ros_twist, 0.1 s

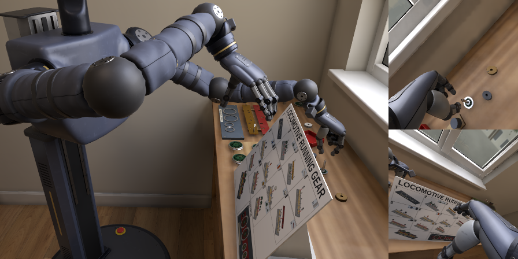R 507 49 1090, 0 0 -100, 100 0 0, 96, tips 15 -12 123, 21 106 124, 4 106 125, -13 107 122, -28 104 102. L 708 357 844, -1 0 -100, -99 -17 1, 10, tips 15 -29 124, 15 -64 125, 6 -43 75, -10 -40 66, -21 -39 60. Base. Camera 696 -637 1418, -38 79 -49, 90 44 1

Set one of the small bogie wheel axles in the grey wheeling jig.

right_twist: {linear: {x: 0.000, y: 0.000, z: 0.000}, angular: {x: 0.00, y: 0.00, z: 0.00}}
right_gripper: {position: 0.096}
right_thumb: {thumb_x: 0.000, thumb_y: 0.000, thumb_z: 0.000}
right_index: {index_x: 0.000, index_y: 0.000, index_z: 0.000}
right_middle: {middle_x: 0.000, middle_y: 0.000, middle_z: 0.000}
right_ring: {ring_x: 0.000, ring_y: 0.000, ring_z: 0.000}
right_little: {little_x: 0.000, little_y: 0.000, little_z: 0.000}
left_twist: {linear: {x: 0.002, y: -0.004, z: -0.003}, angular: {x: 0.00, y: 0.00, z: 0.00}}
left_gripper: {position: 0.011}
left_thumb: {thumb_x: 0.000, thumb_y: 0.000, thumb_z: 0.000}
left_index: {index_x: 0.000, index_y: 0.000, index_z: 0.000}
left_middle: {middle_x: 0.000, middle_y: 0.000, middle_z: 0.000}
left_ring: {ring_x: 0.000, ring_y: 0.000, ring_z: 0.000}
left_little: {little_x: 0.000, little_y: 0.000, little_z: 0.000}
cmd_vel: {linear: {x: 0.000, y: 0.000}, angular: {z: 0.00}}
